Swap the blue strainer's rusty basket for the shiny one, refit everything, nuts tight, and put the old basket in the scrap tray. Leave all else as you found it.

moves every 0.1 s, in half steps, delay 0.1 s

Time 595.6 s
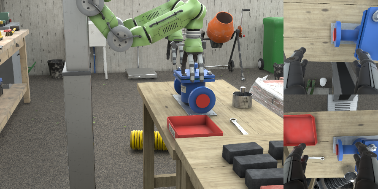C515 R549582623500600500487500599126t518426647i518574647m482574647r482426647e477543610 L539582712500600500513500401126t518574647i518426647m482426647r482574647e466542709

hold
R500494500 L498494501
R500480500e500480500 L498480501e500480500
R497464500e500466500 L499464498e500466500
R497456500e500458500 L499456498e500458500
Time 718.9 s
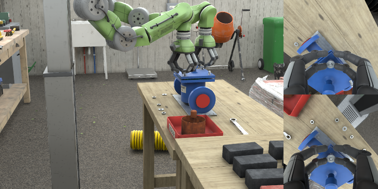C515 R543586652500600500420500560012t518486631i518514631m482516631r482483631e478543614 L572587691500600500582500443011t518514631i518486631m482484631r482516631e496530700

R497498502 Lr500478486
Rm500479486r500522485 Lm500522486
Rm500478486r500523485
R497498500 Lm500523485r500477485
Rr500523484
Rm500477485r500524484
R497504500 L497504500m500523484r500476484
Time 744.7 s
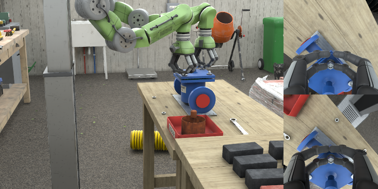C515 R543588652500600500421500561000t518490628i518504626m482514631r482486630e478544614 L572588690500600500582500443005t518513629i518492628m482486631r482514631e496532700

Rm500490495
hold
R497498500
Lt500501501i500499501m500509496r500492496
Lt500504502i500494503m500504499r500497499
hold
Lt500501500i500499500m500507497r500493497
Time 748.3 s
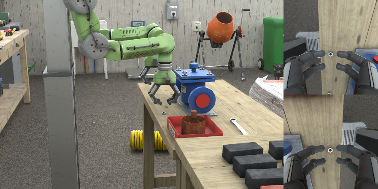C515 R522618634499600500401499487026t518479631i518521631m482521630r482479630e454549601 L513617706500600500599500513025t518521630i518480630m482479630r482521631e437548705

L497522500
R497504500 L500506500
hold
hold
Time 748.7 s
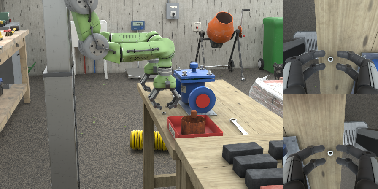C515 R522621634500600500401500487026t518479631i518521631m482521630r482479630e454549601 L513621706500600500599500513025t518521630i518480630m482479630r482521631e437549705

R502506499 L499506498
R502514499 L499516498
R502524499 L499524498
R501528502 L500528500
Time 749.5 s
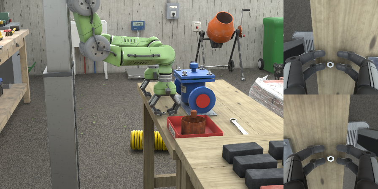C515 R523629634499600500401499487026t518479631i518521631m482521630r482479630e455550601 L513629706500600500599500513025t518521630i518480630m482479630r482521631e438550705

R498504501t500507500i500495500m500492500r500508500 L499502498t500492500i500505500m500508500r500491499
Rt500506500i500495500m500490500r500510500 L500502500t500490500m500505500r500495500
Ri500495500m500495500r500505500 Lt500497500i500505500m500505500r500495500
R499500498t500502500i500495500m500499500r500501500 Lt500499500i500505500m500500501r500500501
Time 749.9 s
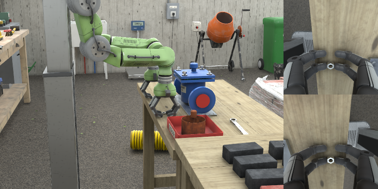C515 R523629634500600500401500487015t518485631i518516631m482515631r482485631e455550601 L513629706500600500599500513013t518513630i518484630m482484630r482516630e438550705

Rt500502500i500495500m500500499r500500499 Lt500499500i500505500m500499500
Rt500503500 Lm500499500
Rt500499499i500499499m500497499r500503499 Lt500501500i500501500m500503499r500497499
Rt500501498i500496497m500493497r500507497 Lt500500498i500503498m500507497r500494497
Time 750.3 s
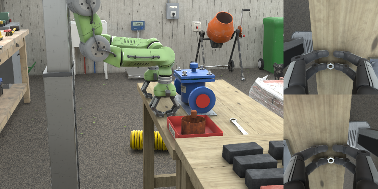C515 R522629634500600500401500487008t518488631i518511631m482515631r482485631e455550601 L513629706500600500599500513007t518512630i518489630m482484631r482516631e438550705

Rt500503497i500492495m500489495r500511495 Lt500497497i500506496m500510495r500490495
Rt500505497m500489494r500511494 Lt500495497i500508495m500511494r500489494
Rt500503498 Lt500497498m500510495r500490495
R500496500 L498496501i500503498
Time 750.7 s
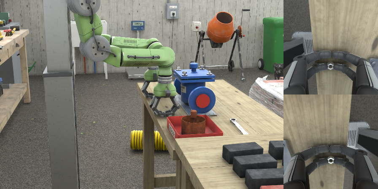C515 R522629634500600500401500487000t518491627i518505626m482514630r482486630e455551601 L513629706500600500599500513000t518509627i518495626m482486630r482514630e438550705

R500482500 L498488501i500501500
R500464500 L499476498
R498440501 L499464498
R497422500 L497454500
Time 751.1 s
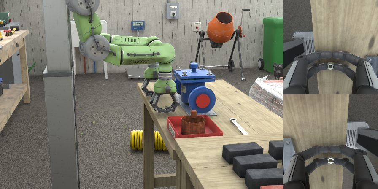C515 R523622634500600500401500487000t518491627i518504626m482514630r482486630e454549601 L513625706500600500599500513000t518509627i518495626m482486630r482514630e437550705

R497406500 L498440501
R501398502 L500428500
R509396503500496500500 L502422499
R521400510498492501500 L502422496
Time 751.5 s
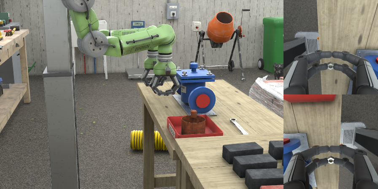C515 R523601634501600500401501486000t518491627i518504626m482514630r482486630e454545601 L513610706501600500599499513000t518509627i518495626m482486630r482514630e436547705

R541408517498484501500 L507422493498494501500
R562422525498476501500 L514424488498486501500
R581446532500468500500 L525430480501476502500
R591466536501464502500 L537438472501468502500
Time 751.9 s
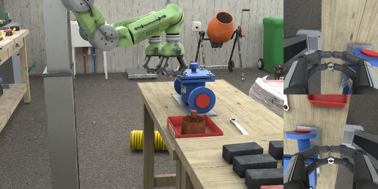C515 R535585639500600500405500470000t518491627i518504626m482514630r482486630e467540607 L516594703501600500597499523000t518509627i518495626m482486630r482514630e440544705

R595480538500462500500 L545448464500460500500
R598488539500462500500 L552456459498454501500
R596492540502460499500e589472540 L554466455498450501500
R595490538500460497500 L554472452500448500500
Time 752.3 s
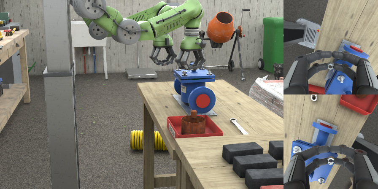C515 R556582648499600500417499444000t518491627i518504626m482514630r482486630e488535617 L527585695500600500585500553000t518509627i518495626m482486630r482514630e453543705

R592490538500462497500 L550478456500452500500
R586492535500464497500 L544480462499458498500
R567494526502472496500 L534484472499468498500
R544496518502482496500 L520490479498480501500
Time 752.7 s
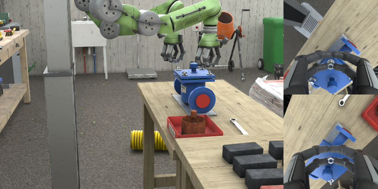C515 R574581655499600499434499425000t518490627i518504626m482514630r482486630e505529624 L537581687500600501564499577000t518509627i518495626m482486630r482514630e465542702

R518496509 L506494491498490501500
R502498503502498499500
hold
L497500500
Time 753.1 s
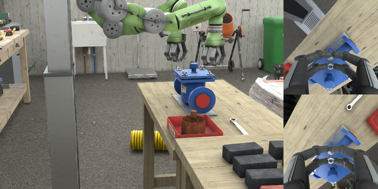C515 R577580656500600500436500423000t518491627i518504626m482514630r482486630e507528625 L538580686500600500561500579000t518509627i518495626m482486630r482514630e467542702

hold
R500506500 L499504498
R500516500 L499516498
R499522498 L497522500
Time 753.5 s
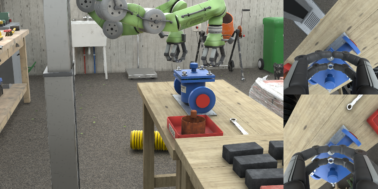C515 R577582656500600500436500423000t518491627i518504626m482514630r482486630e507529625 L538582686499600500561500579000t518509627i518495626m482486630r482514630e467543702

R497522500 L497522500
R497518500 L496518501
R497510500 L497512500
R497506500 L497506500
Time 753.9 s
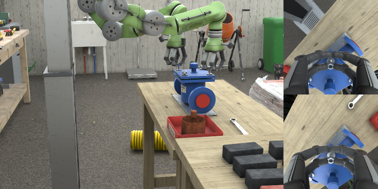C515 R577586656500600500436500423000t518491627i518504626m482514630r482486630e507530625 L538586686500600500561500579000t518509627i518495626m482486630r482514630e466545702

R497504500 L499504498
R499502498
R499502498 L500502500
R500502500r500510495 L498504501
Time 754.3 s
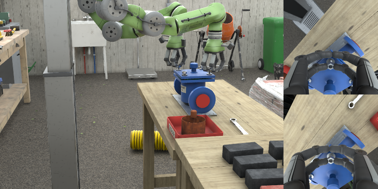C515 R577587656500600500436500423000t518491627i518504626m482514630r482486630e507531625 L538587686500600500561500579000t518509627i518495626m482486630r482514630e466545702

R498506501 L497506500
R497506500 L497506500
Rr500510495
Rm500489495
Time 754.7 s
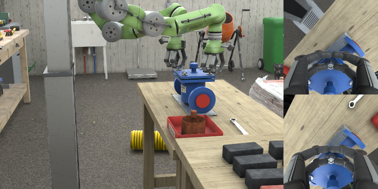C515 R577588656500600500436500423000t518491627i518504626m482514630r482486630e506531625 L538588686500600500561500579000t518509627i518495626m482486630r482514630e466546702

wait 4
L497498500
hold
hold
Rt500500501i500501500m500490495r500509495 Lt500500501i500499500m500508496r500491496
Rt500496502i500506502m500496498r500503498 Lt500504502i500494502m500503498r500497498
Rt500490504i500513504m500504500r500496500 L497496500t500509503i500487504m500496500r500504500
Rt500489503i500515504m500507501r500493501 Lt500511503i500485504m500493501r500507501
Rr500493501 L497498500m500493501
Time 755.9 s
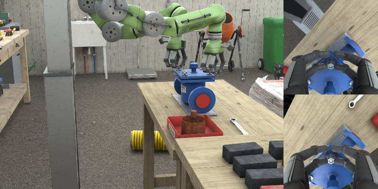C515 R577588656500600500436500423017t518482631i518515629m482517630r482483630e506531625 L538588686500600500561500579016t518517630i518485630m482483630r482517630e466546702

Rt500497500m500505500 L497500500
Rm500502500r500498500 Lt500501500m500498500r500502500
hold
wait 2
R497488500 L499488498
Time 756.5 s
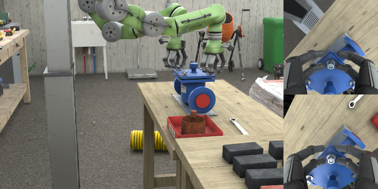C515 R577588656500600500436500423026t518479631i518521631m482522631r482479631e506531625 L538588686500600500561500579026t518521631i518479631m482479630r482521631e465546702

R494464502 L502464496
R489450508 L507452493
R479452515 L517454486
R477468516 L519468485
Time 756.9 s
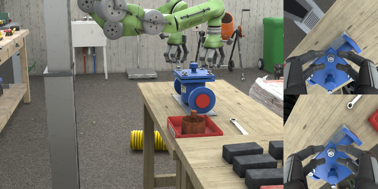C515 R575580658500600500436500423026t518479631i518521631m482522631r482479631e505528625 L540580684500600500561500579026t518521631i518479631m482479630r482521631e469542701

R487484509500498500500 L510482490
Le496478501
L498500501500500497500
hold
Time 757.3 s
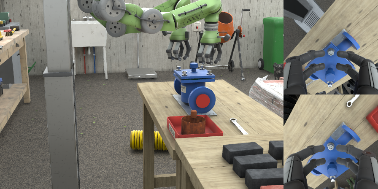C515 R573578659500600500437500422026t518479631i518521631m482522631r482479631e504528626 L542578683500600500561500579026t518521631i518479631m482479630r482521631e470540701

L497498500
Lt500501502i500498502m500499502r500501502
Lt500511510i500488510m500489510r500511510
Lt500526516i500470517m500470517r500530517
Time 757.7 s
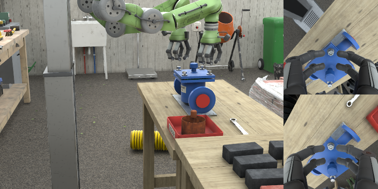C515 R573578659500600500437500422026t518479631i518521631m482522631r482479631e505528626 L541578683501600500561499579032t518524634i518476634m482476634r482524634e470540701

Lt500544514i500455514m500456514r500544514
Lt500537507i500460506m500460506r500540506
Lt500525499i500475499m500475499r500525499
Lt500512498m500489498
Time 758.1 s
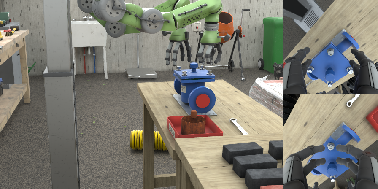C515 R573578659500600500437500422026t518479631i518521631m482522631r482479631e505528626 L542578683501600500561499579122t518568648i518430648m482430647r482571648e470540701

hold
hold
Rt500498502i500502502m500501502r500499502
Rt500489510i500512510m500511510r500489510
Rt500474516i500531517m500530517r500470517
